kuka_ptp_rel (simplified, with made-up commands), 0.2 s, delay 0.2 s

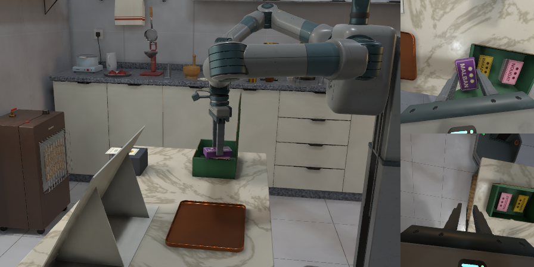R joints 115 44 -126 114 -81 67 59, 551 -260 202, 0 0 -100, -6 100 0, 35. L joints 92 31 -108 115 -96 74 105, 518 115 116, -1 1 -100, 35 -94 -1, 55. Torso joints 776. Base. Camera 341 1572 595, 16 -95 -28, -99 -17 2

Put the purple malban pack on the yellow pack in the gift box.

L: PTP_REL {A1 -3.14, A2 -1.83, A3 -1.41, A4 -2.73, A5 -3.03, A6 -1.79, A7 -1.29}
L: GRIP(47.4)
